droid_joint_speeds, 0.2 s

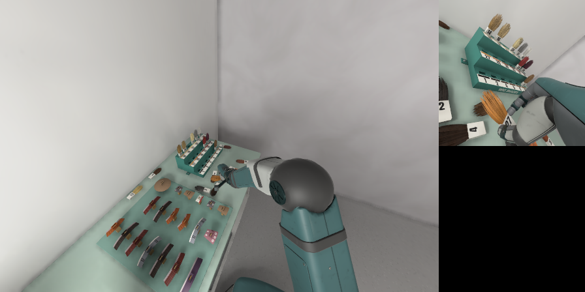R joints -43 34 111 -16 0, 502 430 70, 18 17 -97, 71 66 25, 10, tips 15 30 124, 16 65 125, 6 44 65. Torso joints 478. Base. Head 26 39. Camera 17 210 731, 70 34 -63, 43 -90 0

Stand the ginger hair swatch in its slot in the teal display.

[-0.12, 0.19, -0.23, -0.25, 1.10, 1.00, -0.001, 0.015, -0.005, 0.000, -0.007, -0.001, 0.000, 0.005, -0.005, 0.000, 0.000, 0.000, 0.00, 0.00, 0.00]
